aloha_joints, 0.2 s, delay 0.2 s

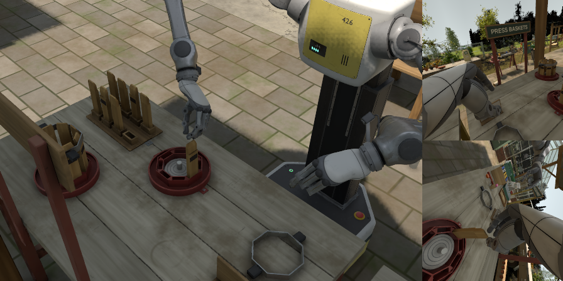R joints 100 64 -122 116 19 -4 33, 642 -113 199, 53 4 -85, -5 100 1, 10, tips 17 42 132, 26 68 135, 6 67 132, -11 78 131. L joints 37 83 -35 122 69 -31 51, 646 292 301, 20 -51 -83, -93 17 -33, 24, tips 14 -22 134, 17 -79 135, 7 -47 80, -11 -44 71. Torso joints 705. Base. Camera 1287 653 1048, -52 -54 -66, -72 69 1
[0.650, 1.447, -0.608, 2.128, 1.208, -0.543, 0.893, 0.24, 0.014, -0.022, 0.134, 0.017, -0.079, 0.135, 0.007, -0.047, 0.080, -0.011, -0.044, 0.071, 1.752, 1.113, -2.131, 2.017, 0.329, -0.075, 0.581, 0.09, 0.017, 0.042, 0.132, 0.026, 0.068, 0.135, 0.006, 0.067, 0.132, -0.011, 0.078, 0.131, 0.705, 0.000, 0.000, 0.000]

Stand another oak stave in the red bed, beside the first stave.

[0.647, 1.445, -0.611, 2.124, 1.207, -0.540, 0.889, 0.24, 0.014, -0.023, 0.134, 0.017, -0.078, 0.135, 0.007, -0.047, 0.080, -0.011, -0.044, 0.071, 1.446, 1.396, -1.825, 2.214, 0.127, -0.419, 0.853, 0.30, 0.015, 0.028, 0.133, 0.025, 0.074, 0.135, 0.007, 0.075, 0.135, -0.011, 0.079, 0.131, 0.707, 0.000, 0.000, 0.000]
